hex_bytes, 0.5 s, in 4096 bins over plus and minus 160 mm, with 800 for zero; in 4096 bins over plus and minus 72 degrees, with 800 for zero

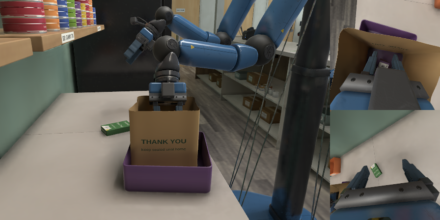R -143 141 1075, -63 71 -32, -8 36 93, 94. L 9 266 626, 2 85 -52, -100 0 -4, 44. Camera 374, 0 32 95, 100 0 0

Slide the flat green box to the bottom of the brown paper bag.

8008008008008008000009E681949F8018008111BF
